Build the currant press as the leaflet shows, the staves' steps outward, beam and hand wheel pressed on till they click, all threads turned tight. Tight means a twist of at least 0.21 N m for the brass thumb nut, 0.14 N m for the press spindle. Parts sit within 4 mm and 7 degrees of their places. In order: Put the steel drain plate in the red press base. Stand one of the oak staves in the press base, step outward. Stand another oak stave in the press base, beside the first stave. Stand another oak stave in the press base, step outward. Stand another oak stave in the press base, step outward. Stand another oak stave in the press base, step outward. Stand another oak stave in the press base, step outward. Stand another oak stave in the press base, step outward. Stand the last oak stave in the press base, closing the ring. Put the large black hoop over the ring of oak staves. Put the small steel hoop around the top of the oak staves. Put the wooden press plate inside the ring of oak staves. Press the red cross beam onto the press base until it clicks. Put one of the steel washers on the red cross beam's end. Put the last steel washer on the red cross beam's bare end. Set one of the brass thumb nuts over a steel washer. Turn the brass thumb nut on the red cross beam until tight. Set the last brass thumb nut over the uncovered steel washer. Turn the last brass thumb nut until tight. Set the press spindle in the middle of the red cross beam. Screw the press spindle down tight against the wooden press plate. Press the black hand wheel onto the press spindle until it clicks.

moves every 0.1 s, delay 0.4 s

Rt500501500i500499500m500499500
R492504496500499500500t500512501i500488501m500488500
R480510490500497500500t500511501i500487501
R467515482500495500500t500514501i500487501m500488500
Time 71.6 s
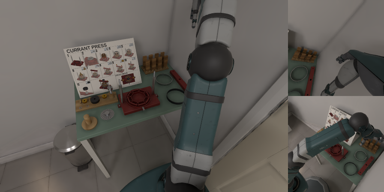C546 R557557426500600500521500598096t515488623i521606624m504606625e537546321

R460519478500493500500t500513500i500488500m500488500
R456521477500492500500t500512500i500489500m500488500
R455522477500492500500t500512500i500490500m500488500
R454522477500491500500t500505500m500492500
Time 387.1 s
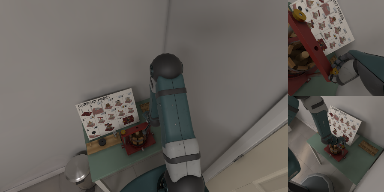C546 R508702382525596515449499586021t516530624i524566626m506565625e515563339

R506500499499537527500t509532487i498487495m499482493
R506501498501535526500t511532487
R505501498501522517500t513532487m499480492
R504502498500509507500m498481493
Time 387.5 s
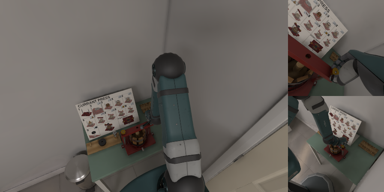C546 R508702382504600502480499598019t511530624i524561625m507567625e517563339

Rt515531487m497479492
Rm497481493
hold
Rt516532486
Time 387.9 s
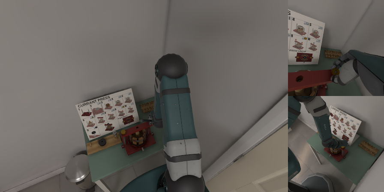C546 R508702382473596507525499597018t508531624i524560625m508569625e519565341

R502502498t512525491i498491497m499485495
R501501499t504509498i499497499m499495499
R500500500499498498500t499499500i500501500m500501500
R499500501498486489500t499496500i500503500m500503500
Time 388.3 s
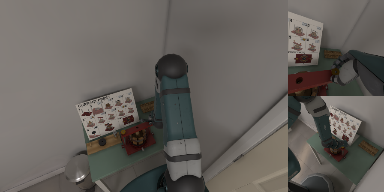C546 R508702382472596508526499597018t509531624i525560625m507569625e520565341

R498500501497473479500t500495500i500505500m500505500
R497500500499466474500t503489500i500512500m500509500
R497500500503464474500t505492500i499513500m500505500
R497501498506463474500t505495500i499507500m499499500
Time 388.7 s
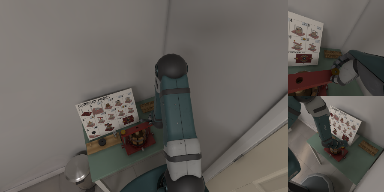C546 R508701382473596507525500597021t509530624i525561625m507570625e519564340

R497501497508466476500t504509500i499492500m499493500
R498501497506478485500t502513500i500488500m500488500
R499500499503492494500i500488500m500488500
Rt501500500i500497500m500490500
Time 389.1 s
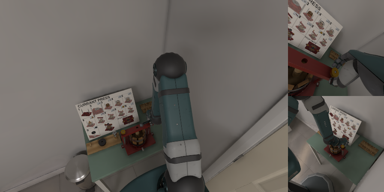C546 R508702382505600502480499598039t511521624i525572625m507577625e517562339

Rt501510497i499493498m500497498
Rt502522492i498488495m499493495
R500501499499502502500t503532487i497484494m499489493
R501500501495515510500t503530488i497483494
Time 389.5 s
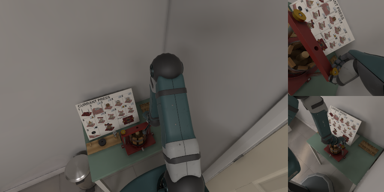C546 R508702382525596515449500586025t515527625i524567626m507567626e515563339

R503499502492529520500t503530488i497481494m500487495
R504499502492535525500t501527490i498481494m500486495
R505499501495537526500
R506500500499537527500t503527489i498487495m499485494
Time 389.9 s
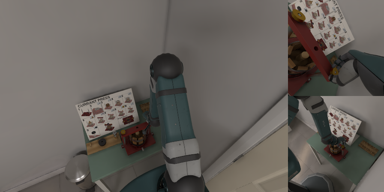C546 R508702382523596513452499588022t516530623i524567626m506567625e515563339

R506500498502534525500
R505500498502522517500
Rt511527489i498490496m499482493
hold
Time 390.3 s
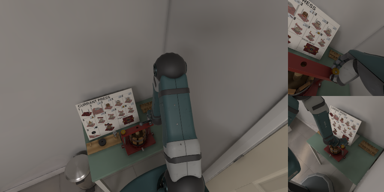C546 R508702382490600501500499600018t511531623i524561625m507568625e518563339

hold
R504501499t506514496i499495498m499490497
R505501500499502501500t499500500i499500500m499500500
R506501501t499498500i500502500m499502500
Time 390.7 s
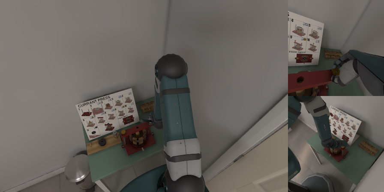C546 R508702382472596508525499597018t508532623i524560624m507570625e520565341

R506502501t499496500i499504500m499504500
Rt502490500i500510500m499509500
R503501500500500500500t505489501i499511500m499511501
Rt506492501i500510500m499510501
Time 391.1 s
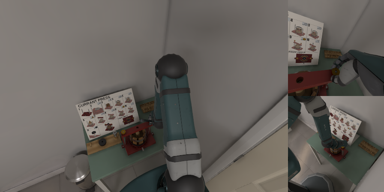C546 R509702382472596508526500597021t508530623i524562625m508570625e520565341

Rt505497501i500504501m500502501
R499498500m500495500
R494490501500497499500i500498500m500493500
R486482502500493497500t501500500i500500499m500496500
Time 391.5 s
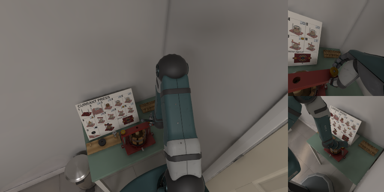C546 R509702382472596508527500596041t511520624i524573625m507579625e520565341

R470485503500486495500m500499500
R455493505500480493500i500501500
R446501507500477492500
R444505506501477492500
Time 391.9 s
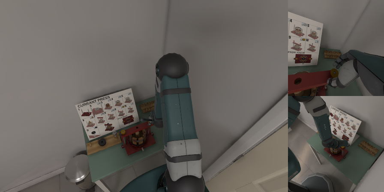C546 R508700383473596507524499597041t514519624i524574626m506576625e520564340

R444507502502477492500
R444507498502476492500
R444508493503476491500
R445509489503475491500
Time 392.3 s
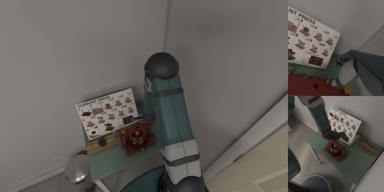C546 R490697385483598501496498600042t515519624i524575625m506575626e511561336

R447510484503475492500
R449512481504476492500
R454521481504479493500
R462529484503483495500
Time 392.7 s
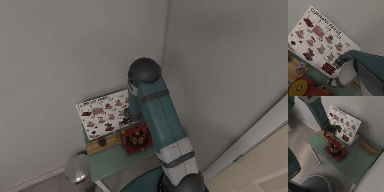C546 R468701384495600501461498592042t515519624i524575625m506575626e499564335

R476532490502489497500
R489528495501495499500
R497517497
hold
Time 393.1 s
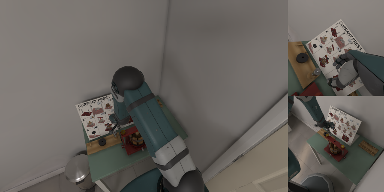C546 R449708378506600506433500575042t515519624i524575625m506575626e486570332

hold
hold
hold
hold
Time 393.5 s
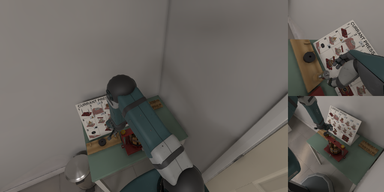C546 R445717375508599507428500570042t515519624i524575625m506575626e479580334

hold
R500506502495505500500
R500513503490510501500
R501519503490511501500
R501521502492509501500
R501520501495505500500
R500516500498502500500
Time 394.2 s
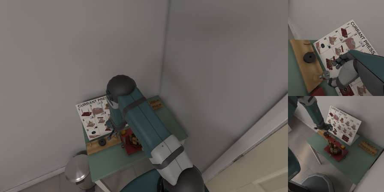C546 R445718376507600505430502571042t515519624i524575625m506575626e479581335

R500508500
hold
hold
Rt500506500i500494500m500494500
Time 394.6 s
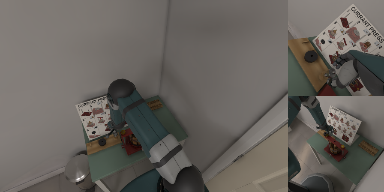C546 R445726376507599492440510579042t515519624i524575625m506575626e478587337

R500500500t500512500i500488500m500488500
Ri500488500m500488500
Rt500511500i500489500m500489500
Rt501503499i500499500m500499499
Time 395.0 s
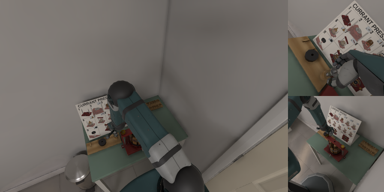C546 R445728376506599492440510579041t515519624i524575625m506575626e478589338

Rt501511496i499498498m500497497
Rt502518494i498495497m499494496
hold
Rt501517495i499490497m499490496
